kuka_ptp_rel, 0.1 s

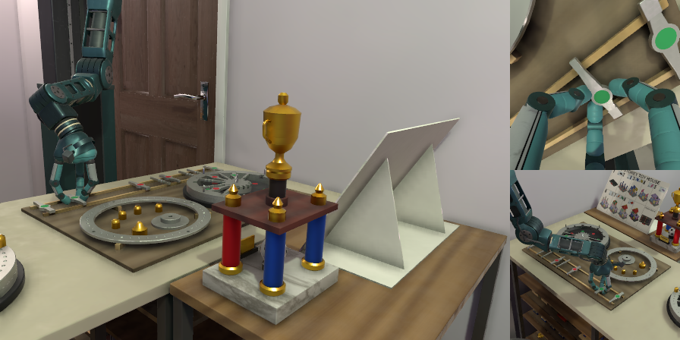R joints 58 14 70 40 -77 96, 347 -294 27, 0 0 -100, -94 -33 0, 18, tips 0 -12 152, 23 13 154, -11 6 153. Torso joints 786. Base. Camera 1260 -828 353, -56 79 -24, 81 59 5

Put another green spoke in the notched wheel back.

PTP_REL {A1 -0.13, A2 -0.55, A3 3.04, A4 -0.34, A5 -1.82, A6 1.72}
GRIP(2.6)
